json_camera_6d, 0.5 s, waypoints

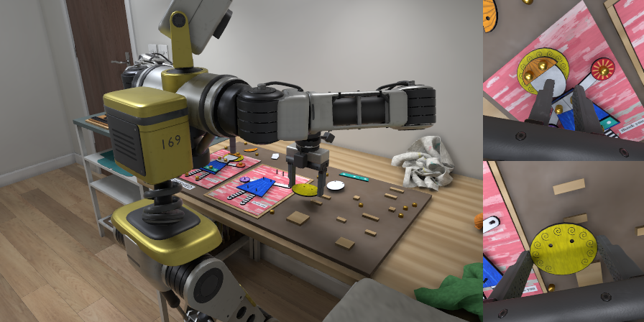R 185 75 1033, 3 92 39, 75 24 -62, 83. L -31 -46 1328, 4 92 39, 0 40 -92, 25. Base. Camera 555, -3 -92 -40
{"right": {"position": [0.185, 0.075, 1.033], "rotation": [0.659, -0.314, 0.683, 0.751, 0.235, -0.617], "gripper": 0.083}, "left": {"position": [-0.031, -0.046, 1.328], "rotation": [0.999, -0.033, -0.013, 0.001, 0.395, -0.919], "gripper": 0.025}, "base": [0.000, 0.000, 0.000]}

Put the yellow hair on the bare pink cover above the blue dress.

{"right": {"position": [0.138, 0.025, 1.162], "rotation": [0.658, -0.318, 0.683, 0.752, 0.239, -0.614], "gripper": 0.078}, "left": {"position": [-0.063, -0.092, 1.456], "rotation": [0.862, -0.227, 0.453, 0.505, 0.326, -0.799], "gripper": 0.025}, "base": [0.000, 0.000, 0.000]}
